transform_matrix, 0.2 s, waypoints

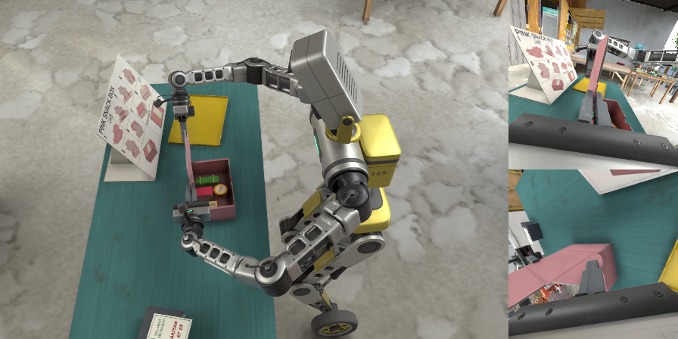R 533 -238 152, -2 64 -77, 2 -77 -64, 0. L 512 6 179, 2 -100 0, -100 -2 0, 5. Base. Camera 386 942 1422, -5 -62 -78, -100 10 -1
right matrix: 1.000 0.021 -0.016 0.533 0.026 -0.765 0.643 -0.238 0.001 -0.643 -0.765 0.152; gripper: 0.000
left matrix: -0.004 -1.000 0.019 0.512 0.001 -0.019 -1.000 0.006 1.000 -0.004 0.001 0.179; gripper: 0.005
base: 0.000 0.000 0.000

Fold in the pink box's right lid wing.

right matrix: 1.000 0.020 -0.017 0.496 0.026 -0.764 0.645 -0.228 0.000 -0.645 -0.764 0.148
left matrix: -0.005 -1.000 0.024 0.512 -0.002 -0.024 -1.000 0.006 1.000 -0.005 -0.002 0.177; gripper: 0.004
base: 0.000 0.000 -0.001
